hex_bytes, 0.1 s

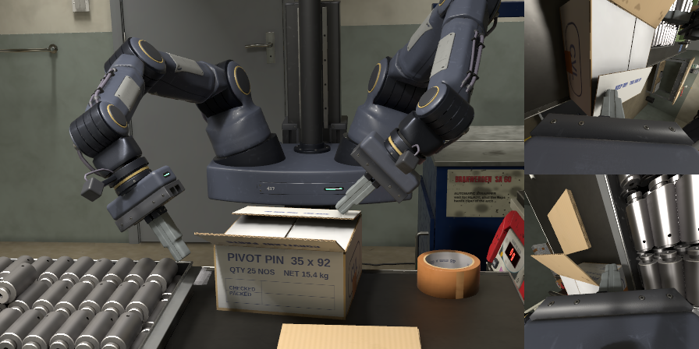R -138 398 1096, 53 82 -22, -76 57 31, 0. L 125 368 1212, -69 71 17, -68 -71 17, 0. Camera 508, -1 25 97, 100 3 0

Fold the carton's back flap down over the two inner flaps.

8177A08D189480F820FFF800800800800800800FFE
